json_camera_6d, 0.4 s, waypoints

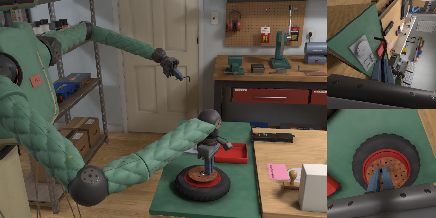R 177 237 1360, 4 93 37, -52 33 -79, 9. L 98 -172 1945, 60 67 -44, 22 -67 -71, 4. Base. Camera 809, -4 -93 -37
{"right": {"position": [0.177, 0.237, 1.360], "rotation": [0.852, 0.159, -0.499, -0.522, 0.333, -0.785], "gripper": 0.009}, "left": {"position": [0.098, -0.172, 1.945], "rotation": [0.772, -0.332, 0.542, 0.216, -0.665, -0.715], "gripper": 0.004}, "base": [0.000, 0.000, 0.000]}

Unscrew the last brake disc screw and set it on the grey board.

{"right": {"position": [0.177, 0.238, 1.360], "rotation": [0.939, -0.156, 0.305, 0.341, 0.329, -0.881], "gripper": 0.000}, "left": {"position": [0.099, -0.172, 1.945], "rotation": [0.771, -0.333, 0.543, 0.216, -0.665, -0.715], "gripper": 0.000}, "base": [0.000, 0.000, 0.000]}
